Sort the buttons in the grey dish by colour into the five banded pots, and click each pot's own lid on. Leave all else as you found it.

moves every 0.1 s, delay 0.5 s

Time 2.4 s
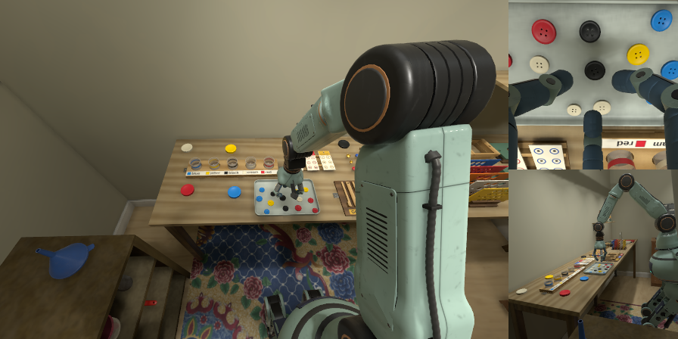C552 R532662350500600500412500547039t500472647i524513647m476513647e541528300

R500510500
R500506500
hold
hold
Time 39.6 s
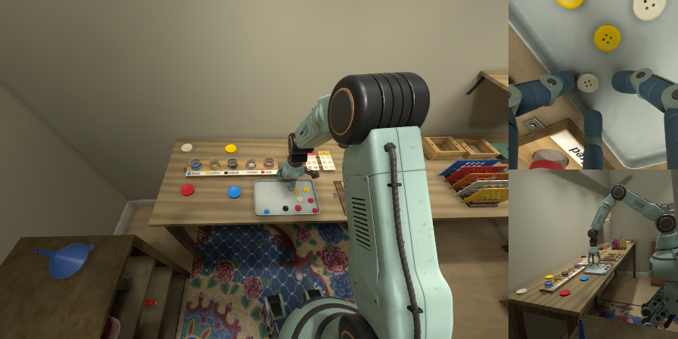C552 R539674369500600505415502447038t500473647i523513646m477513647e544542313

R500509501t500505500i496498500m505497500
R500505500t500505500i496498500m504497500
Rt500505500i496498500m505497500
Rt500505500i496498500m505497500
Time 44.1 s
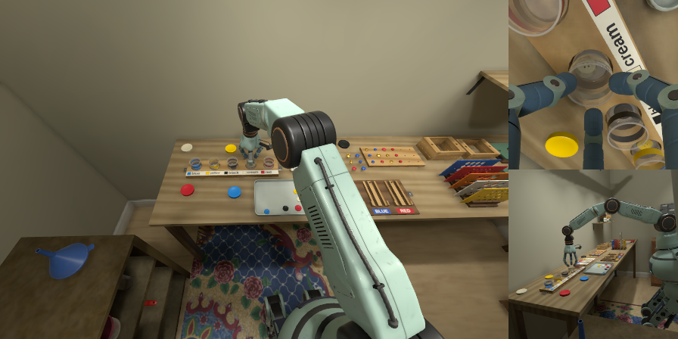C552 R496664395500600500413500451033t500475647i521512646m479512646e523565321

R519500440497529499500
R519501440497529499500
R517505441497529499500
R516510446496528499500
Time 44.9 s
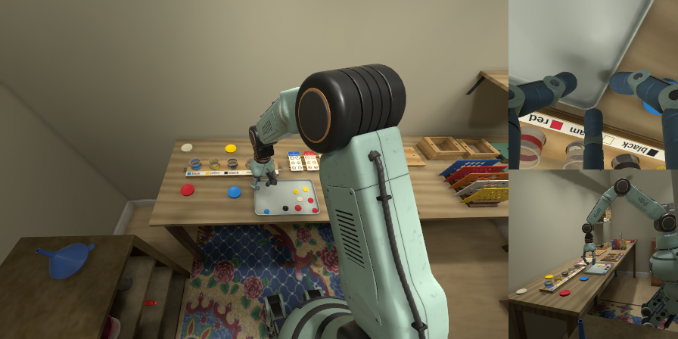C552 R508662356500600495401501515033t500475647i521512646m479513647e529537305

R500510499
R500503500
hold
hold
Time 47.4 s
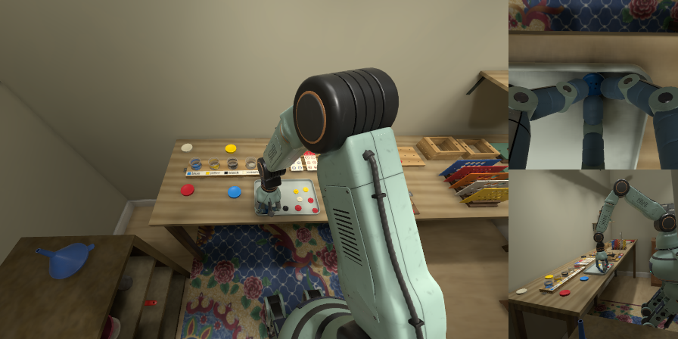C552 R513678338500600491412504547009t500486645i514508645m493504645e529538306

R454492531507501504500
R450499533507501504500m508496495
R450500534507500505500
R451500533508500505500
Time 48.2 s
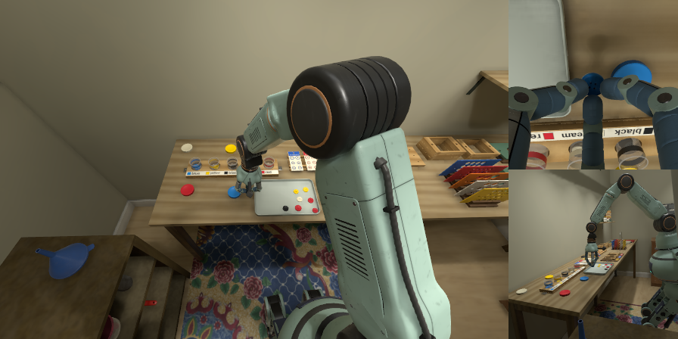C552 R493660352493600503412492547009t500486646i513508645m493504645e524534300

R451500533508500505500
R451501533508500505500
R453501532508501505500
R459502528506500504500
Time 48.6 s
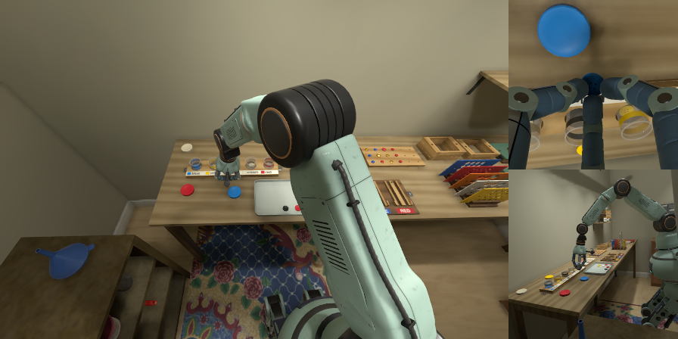C552 R469660368486598514413481545009t500486646i513508645m493504645e515543304

R467502523504500503500
R477504517503500502500
R485505511
R493503506
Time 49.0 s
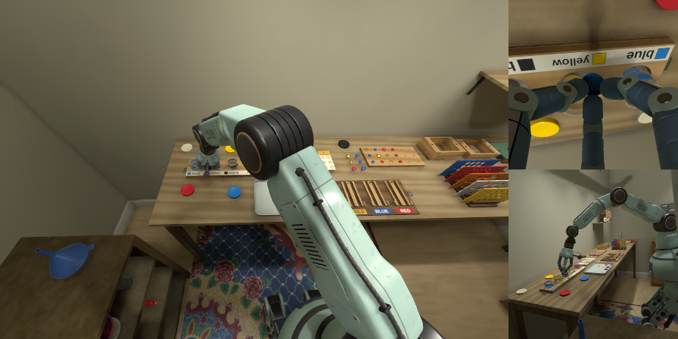C552 R448660383480595525415470543008t500486646i513508645m493504645e506556308

R498501502
hold
hold
R500499500m507496495
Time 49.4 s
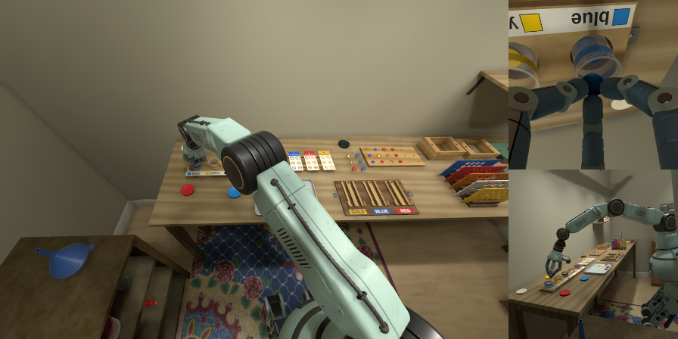C552 R433661393476592530416465541008t500486646i513508645m493504645e499572311

Rt500502498i495497497m502499497
R500499500t500495500i503501500m493505500
Rt500490501i508504501m487508502
Rt500490502i509505502m486508503
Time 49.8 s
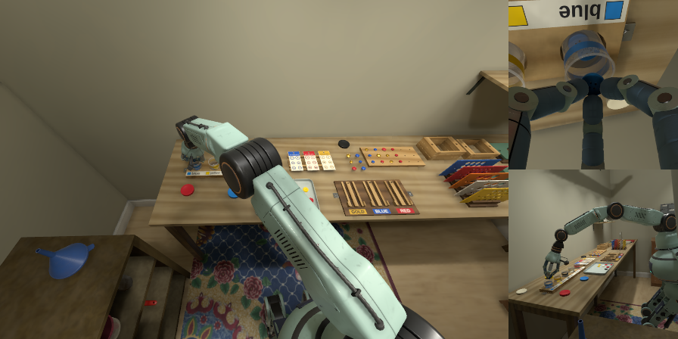C552 R431662395476592531416464541008t500486646i513508645m493504645e498575311

R501500500t500494501m491505502
R509500497499500499500
R519500494498500499500
R531500492498499498500
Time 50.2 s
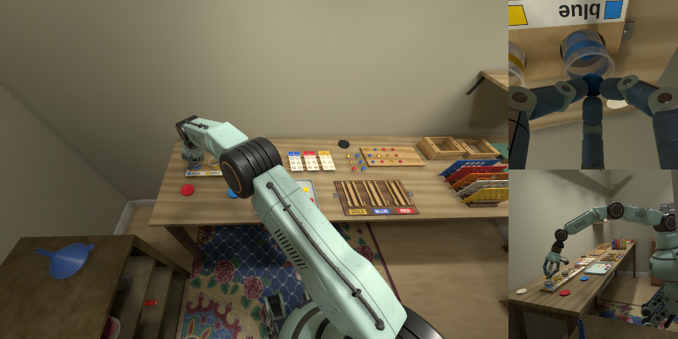C552 R431662395476592531416464541010t500485645i513508645m492504644e498575311

R541500489497499497500
R552500486496499496500
R559500483495499496500
R562500482494499496500
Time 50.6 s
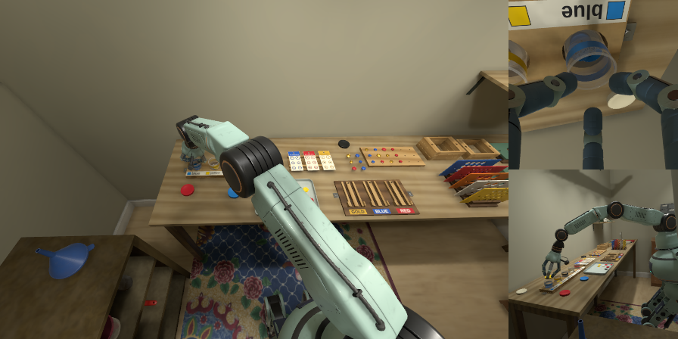C552 R433661394476592531416465541032t500476647i521512647m479512647e499573311

R563500482494499495500
R563500483494498495500
R565500482494498495500
R564500482495499495500
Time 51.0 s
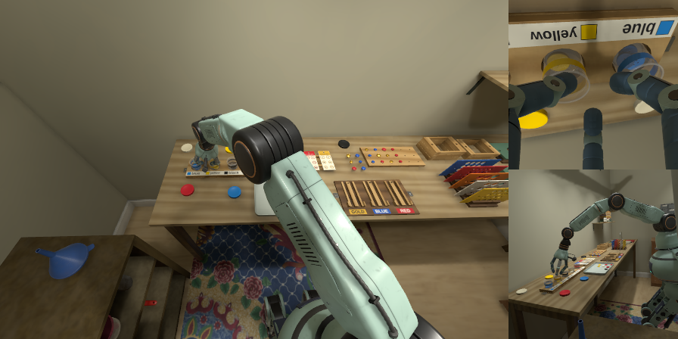C552 R450662389479594527414469541033t500476647i521512647m479512647e507560311

R563500482495499495500
R564500482494499495500
R564500483494499495500
R563501483494498495500
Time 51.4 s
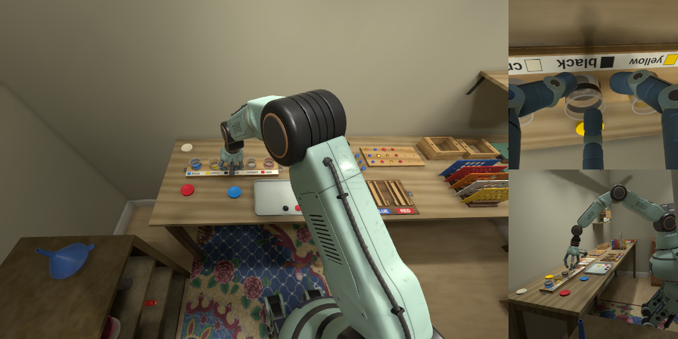C552 R477662381484597519412477542033t500476647i521512647m479512647e519547309

R563501483495498495500
R561505483495499495500
R557510484495499495500
R544518488496499496500
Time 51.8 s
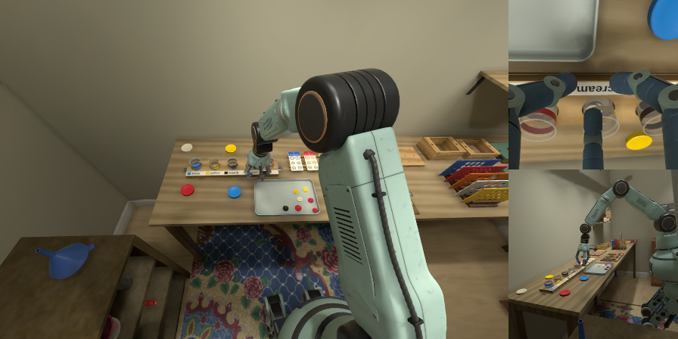C552 R505661373490599512410486541033t500476647i521512647m479512647e532538307

R530525492
R516524496499500498500
R506518499499500499500
R501509500
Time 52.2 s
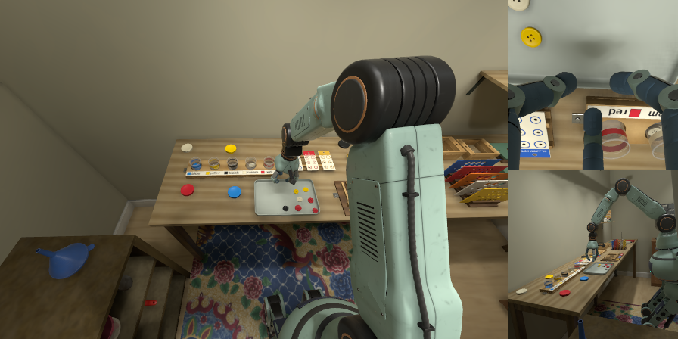C552 R532662365496600504409495540033t500476647i521512647m479512647e543534306

R500503500
hold
hold
R500506500t500505500i496497500m505498500
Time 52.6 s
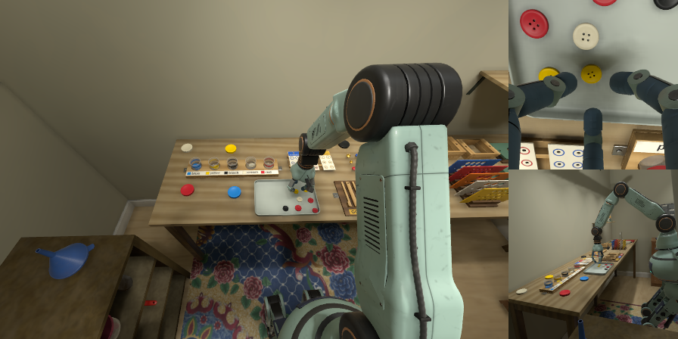C552 R546670361499600501408499539033t500476647i521512647m479512647e548538310

R499512500
R499512501t500505500i495497500m505497500
R500509501t500505500i495497500m505497500
R500505500t500505500i495497500m505497500
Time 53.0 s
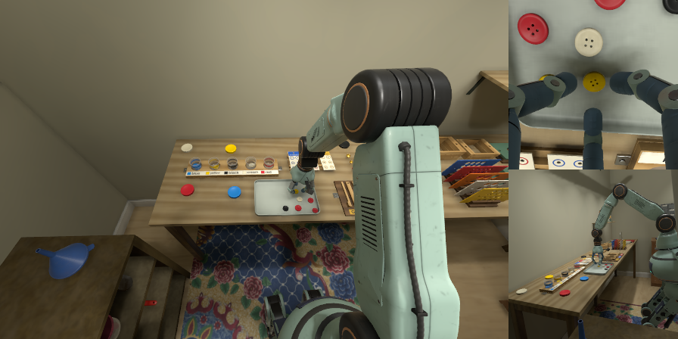C552 R547674361500600500408500539033t500476647i521512647m479512647e548540311

Rt500505500i495497500m505497500
R500502499t500501499i498499499m502499499
Rt500504497i494497496m506496496
Rt500505497i493496495m507496495
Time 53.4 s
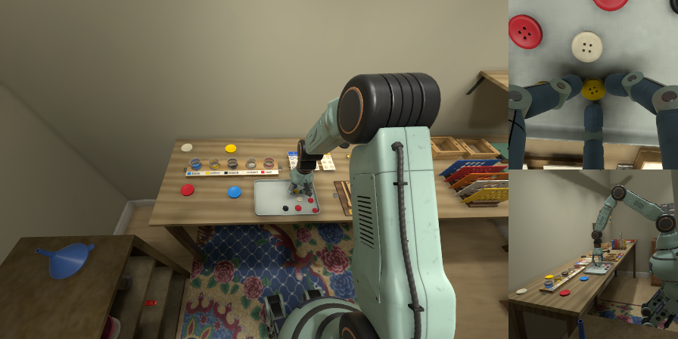C552 R547678361500600500408500539022t500481647i517510647m484510647e548542313

Ri494497497m507497497
Ri495498498m505498498
R500501500i494497498m506497498
R500496500t500503499i493497497m507497497
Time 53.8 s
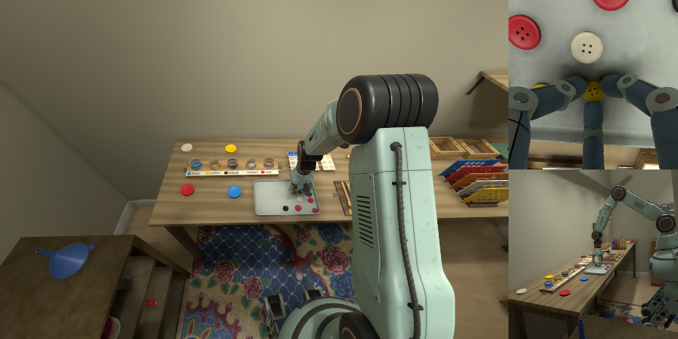C552 R547679361500600500408500539016t500484647i514508647m486508647e548543314

R500489500t500504498i492496496m508496496
R498478500
R493469501501500500500
R480466505502500501500
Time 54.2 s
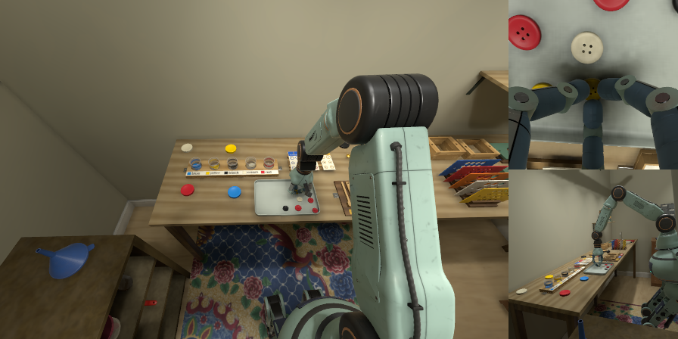C552 R547678361500600500408500539009t500488644i512506645m489506645e548543314

R465468508502500502500
R451479512502500502500
R443492514503500502500
R440499515503500502500
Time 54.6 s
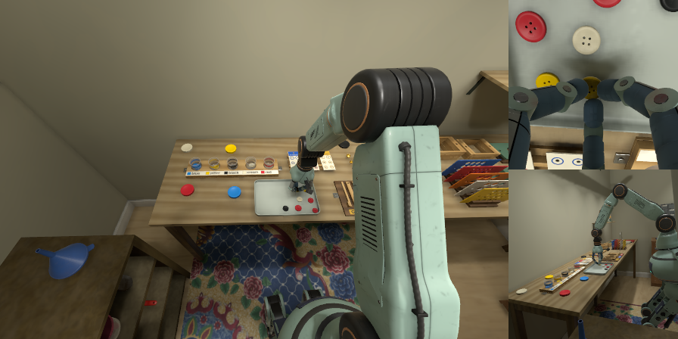C552 R546672361500600500408500539009t500486645i511506645m490506645e548540311

R440500515503500502500
R440500514503500503500
R440500515504500503500
R441500515504500503500
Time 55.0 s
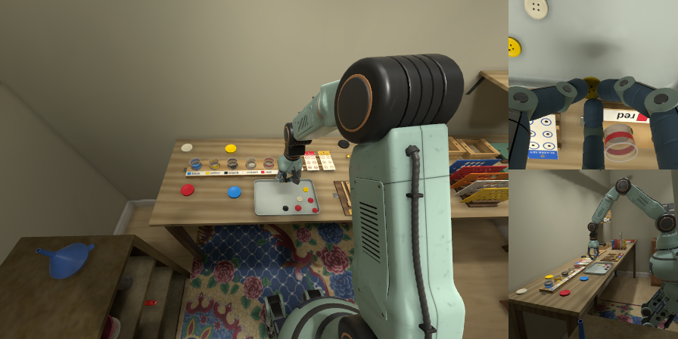C552 R532661365498600503408497539009t500486645i511506645m490506645e542534305

R441501515504500503500
R440500516504500503500
R441500517503500503500
R444500522503500503500
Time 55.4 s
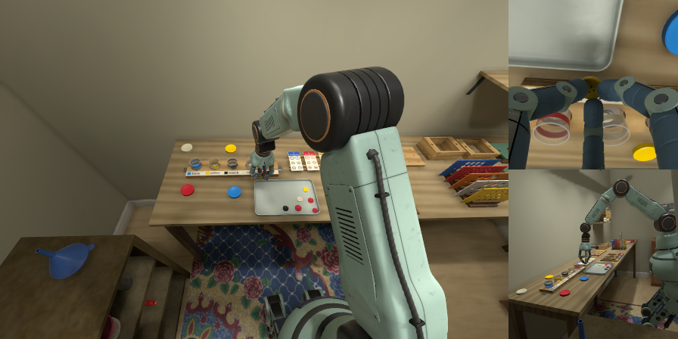C552 R503660372495600508408492539009t500486645i511506645m490506645e531538307

R450501527504499502500
R459501528503499502500
R470503526502500502500
R480506520
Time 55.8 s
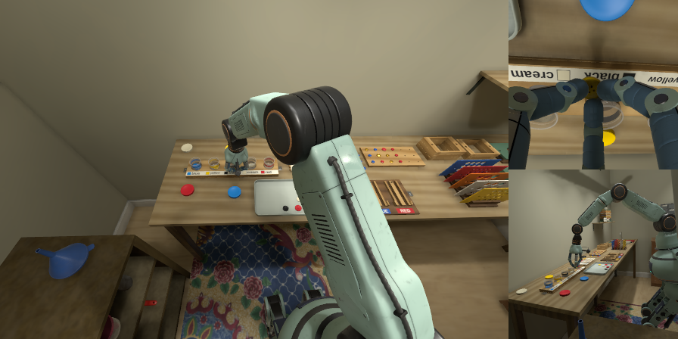C552 R477660379492599513409487539009t500486645i511506645m490506645e519546309

R489507513
R495505506
hold
hold
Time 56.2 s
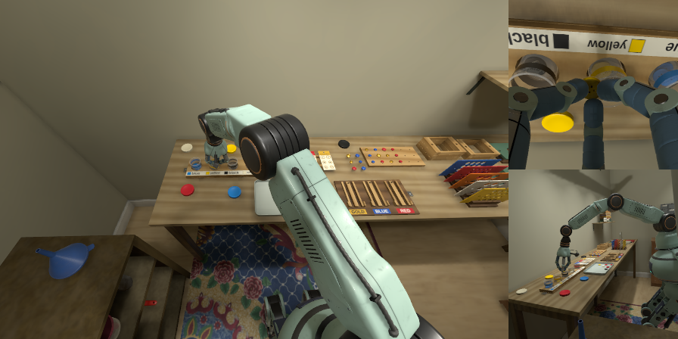C552 R457661390489598517409484538009t500486645i511506645m490506645e508562313

hold
R500499500t500504498i495497497m505497497
R500498500t500498500i501500499m498501499
Rt500490501i509505501m491505501
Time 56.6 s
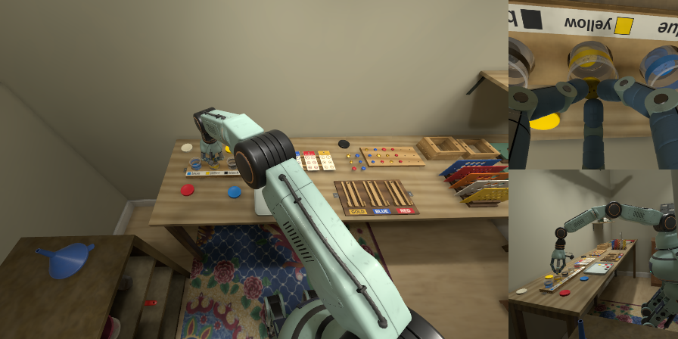C552 R452663395489598517409483538009t500486645i511506645m490506645e505573315

Rt500488501i512507502m488507502
Rt500491501
R501500500i505503501
R507498496
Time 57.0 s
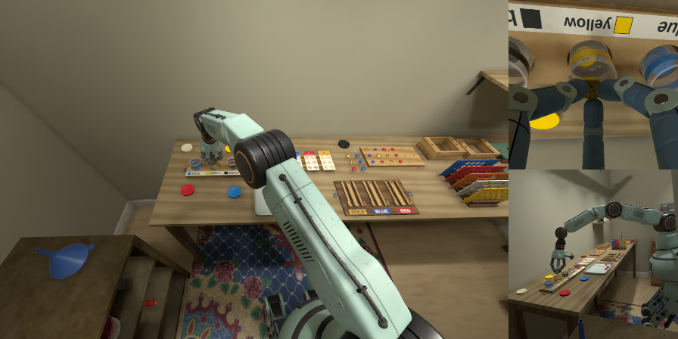C552 R452663395488598518409482538009t500486645i511506645m490506645e505573315

R515497490499501499500
R524497483
R532498478498501499500
R541498473497501498500
